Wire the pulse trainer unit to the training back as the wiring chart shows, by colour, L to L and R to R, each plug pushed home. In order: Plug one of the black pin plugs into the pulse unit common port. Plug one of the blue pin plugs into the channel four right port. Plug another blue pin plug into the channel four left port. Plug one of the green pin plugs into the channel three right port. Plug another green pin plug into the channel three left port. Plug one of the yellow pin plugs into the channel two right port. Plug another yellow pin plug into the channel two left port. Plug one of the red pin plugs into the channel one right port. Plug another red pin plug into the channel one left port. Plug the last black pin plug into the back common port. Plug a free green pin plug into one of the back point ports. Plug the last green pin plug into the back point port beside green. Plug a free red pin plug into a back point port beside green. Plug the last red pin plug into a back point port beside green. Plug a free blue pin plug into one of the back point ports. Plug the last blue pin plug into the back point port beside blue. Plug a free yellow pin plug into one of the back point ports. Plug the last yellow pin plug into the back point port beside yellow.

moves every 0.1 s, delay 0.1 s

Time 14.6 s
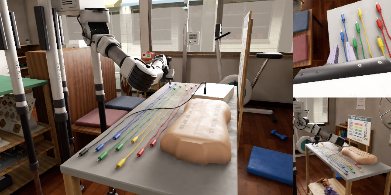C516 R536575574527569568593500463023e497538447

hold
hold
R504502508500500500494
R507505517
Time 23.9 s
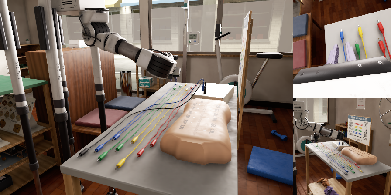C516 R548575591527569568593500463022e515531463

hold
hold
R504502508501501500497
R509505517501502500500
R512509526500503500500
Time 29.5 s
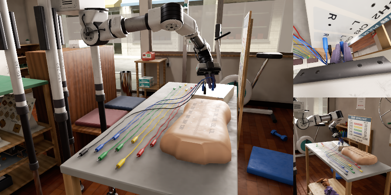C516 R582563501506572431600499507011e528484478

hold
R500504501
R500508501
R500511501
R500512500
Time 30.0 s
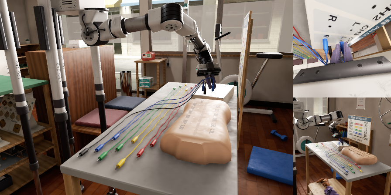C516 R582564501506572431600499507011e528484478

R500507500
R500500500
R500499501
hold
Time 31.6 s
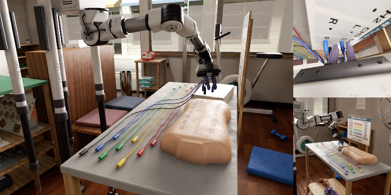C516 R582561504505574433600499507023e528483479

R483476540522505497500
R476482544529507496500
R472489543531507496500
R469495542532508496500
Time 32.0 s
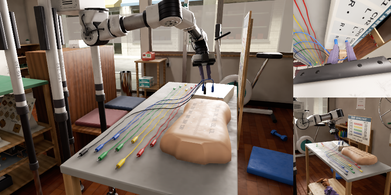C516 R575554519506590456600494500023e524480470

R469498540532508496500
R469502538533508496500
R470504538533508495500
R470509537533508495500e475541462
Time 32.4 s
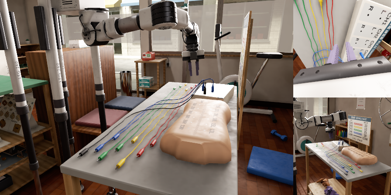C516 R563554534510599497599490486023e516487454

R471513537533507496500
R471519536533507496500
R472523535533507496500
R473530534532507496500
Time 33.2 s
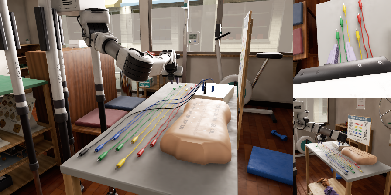C516 R543573560526571566593500463023e491533439

R497505503502501499500
R500501500
hold
hold
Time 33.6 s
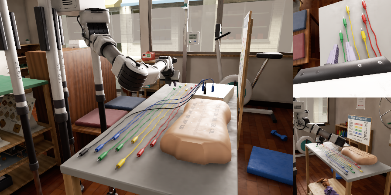C516 R542575561528568568593500462023e489535439

R503502509500500500497
R506505518
R509509527500500501500
R510512528
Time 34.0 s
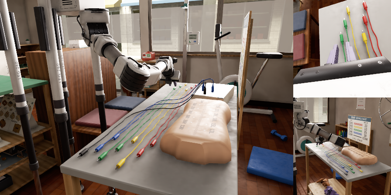C516 R544577567527568568593500463020e494538444

R508514521
R505515512
R502513505
R500510502
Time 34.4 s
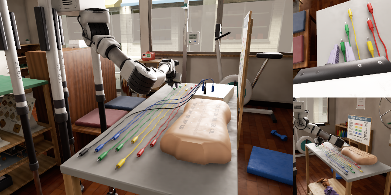C516 R547582573527568568593501462020e497542450

R500506500
hold
hold
R500503499499501500481
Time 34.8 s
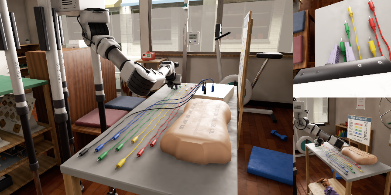C516 R546583574527568568593500462019e497543450

hold
hold
hold
hold
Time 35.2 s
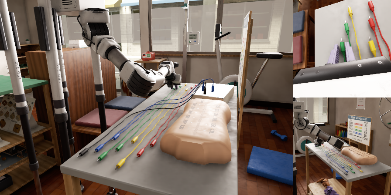C516 R547583573529568568592499461013e496544450

hold
hold
R498503501500499502500
hold
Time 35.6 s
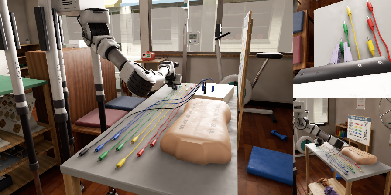C516 R547583573529568568592499461011e496543450

hold
hold
R499490499495499502500
R501476496489498503500
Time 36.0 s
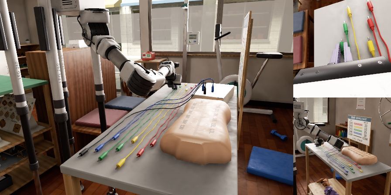C516 R547583573528568568592500462011e498542450

R506458490480495504500
R509450485473493505500
R515450477467492505500
R520458470465492505500
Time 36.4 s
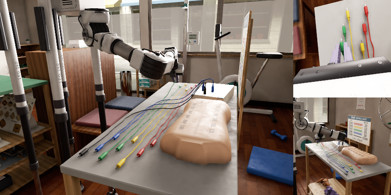C516 R550564568518589542595494471011e516516456

R526471463465492505500
R530482458465492506500
R532491455464492506500
R533496454464492506500
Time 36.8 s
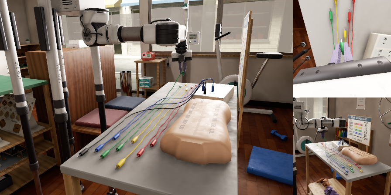C516 R559555555509599504598491483011e525493469

R533499453464492506500
R533501451465492505500e511476538
R532504447465492505500e508476537
R530507445467493505500e506477537
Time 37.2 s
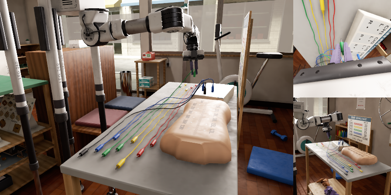C516 R572554536503591458600495497011e530482484

R521511452475495504500e503488523
R511512464485496502500e501498507
R504510479493498501500e500502499
R501505491497499500500
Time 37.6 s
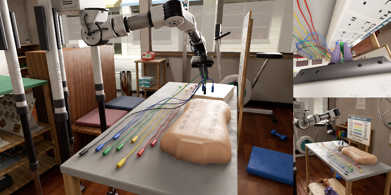C516 R579558520503575434600500505011e531480490

hold
hold
hold
hold
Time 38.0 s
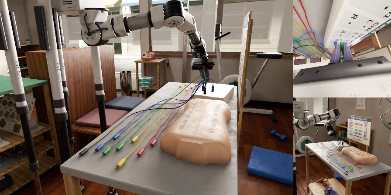C516 R579559519503574433600500505011e531480490

R501504499
R501508499
R501509499
R500506500
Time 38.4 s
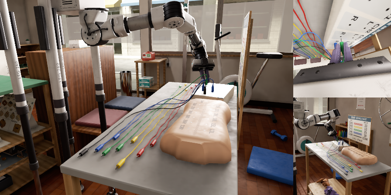C516 R579561518503574433600500505011e531481490

R500504500
R500504500
R500507500
R500511500
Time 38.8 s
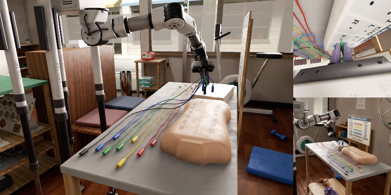C516 R579563519503574432600500505011e531482491

R500514500
R500513500
R500512500
R500507500
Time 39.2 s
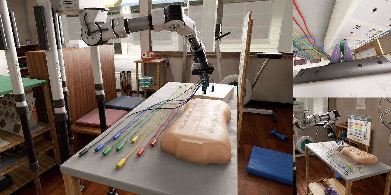C516 R579565519503573432600500505011e532484492

R500503500
R500500500
R500499500
hold
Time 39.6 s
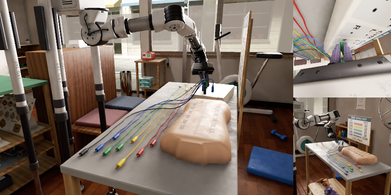C516 R579565519503574432600500505011e532484491

hold
hold
R500499500500500500511
hold
hold
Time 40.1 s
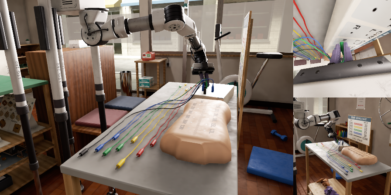C516 R579565518503574433600500505013e532484491

hold
hold
hold
R500489509502501500500
R498479521506502499500
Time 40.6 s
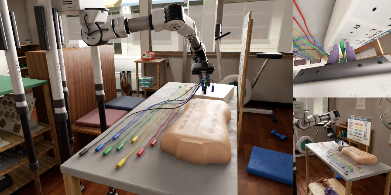C516 R579564519503574433600500505022e532483491

R493474535516504497500
R486478543526506496500
R481484545533507495500
R478491544535508495500
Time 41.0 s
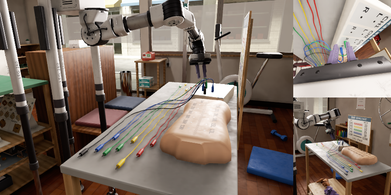C516 R575555535504591458600494497022e529478484

R476497542536508495500
R476501541536508495500
R477506540536508494500
R477510539536508494500
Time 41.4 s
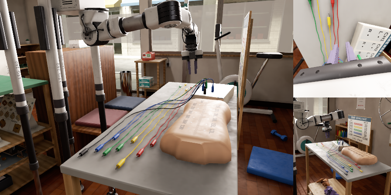C516 R566555551510599504598491483022e524484467

R477517538536508495500
R478522537536508495500
R479530535536508495500
R481533533534507495500e469579475
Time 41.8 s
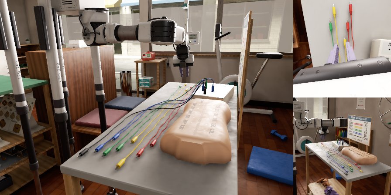C516 R557566567522583552594496467022e515505453

R484531527527505496500
R487524520519504497500
R492514511510502498500
hold
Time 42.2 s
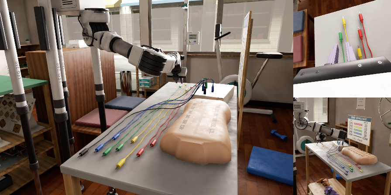C516 R553574573527569568593500463022e506527449

hold
hold
R503503509500500500497
R507505518
R510509527500501500500
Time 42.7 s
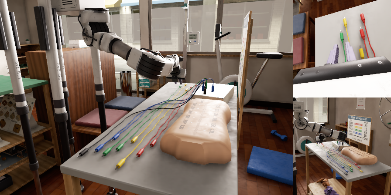C516 R554576577527568568593500463022e508529452

R511512527
R508515521
R506516512
R502514505
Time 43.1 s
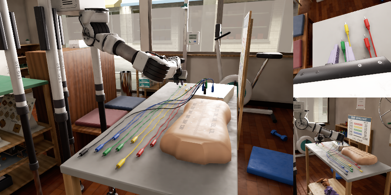C516 R557580585528568568593500462019e512534461

R501510501
hold
hold
R500503500499500501500
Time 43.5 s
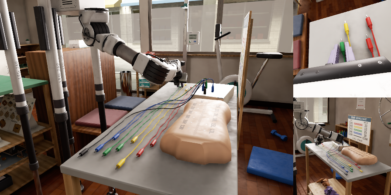C516 R558583586528568568592500462019e511535461

R500503500499500501482
hold
hold
hold
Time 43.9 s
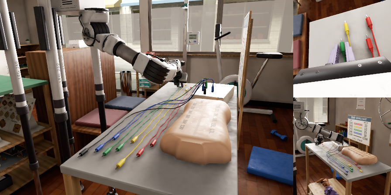C516 R558583585528568568592499462011e512535461

hold
hold
R497503501
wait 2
R498491499497499502500e508485501
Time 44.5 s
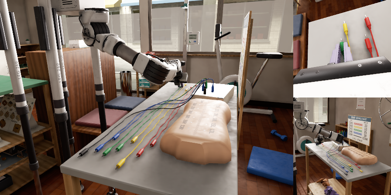C516 R558583585529568568592499462011e512535461

R499478496493498503500e516468502
R504459491485497503500
R506449487479495504500
R511444479474494504500
